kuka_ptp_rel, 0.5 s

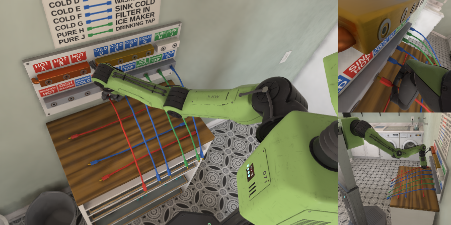R joints 37 25 54 -97 130, 558 -461 1015, 38 5 -92, -73 -59 -34, 0, tips 17 35 107, 19 51 109, 7 46 62, -10 43 56. Torso joints 920. Base. Camera 362 231 1904, -6 -60 -80, -99 -7 13

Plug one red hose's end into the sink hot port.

PTP_REL {A1 2.58, A2 0.41, A3 -5.09, A4 3.23, A5 -0.92}
GRIP(0.2)
SET_thumb({thumb_x 1.1, thumb_y 2.1, thumb_z -1.0})
SET_index({index_x 0.2, index_y -1.0, index_z -0.9})
